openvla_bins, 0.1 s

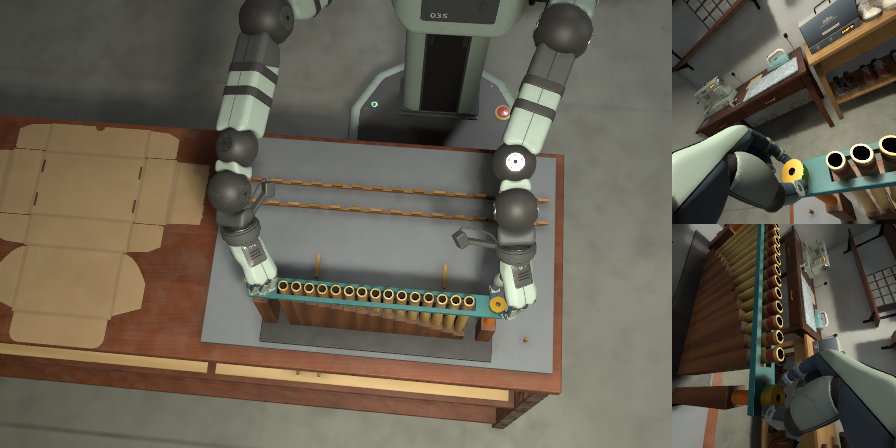R -139 102 1465, -20 50 85, 59 75 -30, 11, tips 12 23 104, 14 56 106, 6 37 59, -8 34 53. L 279 137 1431, -15 41 90, -37 -87 33, 11, tips 14 -23 104, 14 -56 105, 6 -36 59, -8 -34 53. Base. Camera 1664, -5 -33 -94

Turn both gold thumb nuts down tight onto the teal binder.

128 129 128 133 153 154 0 129 127 129 128 128 129 128 128 128 128 128 128 128 128 128 131 153 153 0 128 128 128 128 128 128 128 128 127 128 128 128 128 128 128
